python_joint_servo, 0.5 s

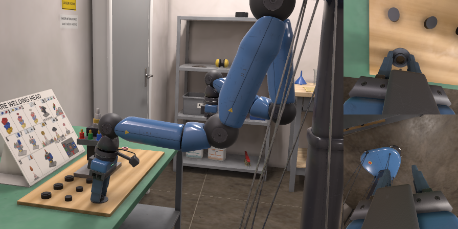R joints 27 -17 129 0 -112 -27, 293 -325 970, 0 0 -100, 0 -100 0, 53. L joints 2 12 83 1 -84 -2, 552 232 890, 19 0 -98, 0 -100 0, 38. Torso joints 801. Base. Camera 71 1314 1395, 23 -95 -21, -97 -24 3
right.servo_j([0.478, -0.293, 2.250, 0.004, -1.957, -0.474])
right.gripper.move(0.053)
left.servo_j([0.040, 0.210, 1.450, 0.011, -1.473, -0.041])
left.gripper.move(0.038)
torso.move(0.801)
base.move(0.000, 0.000, 0.000)

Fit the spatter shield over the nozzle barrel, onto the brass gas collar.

left.servo_j([0.040, 0.210, 1.455, 0.011, -1.478, -0.041])
left.gripper.move(0.000)
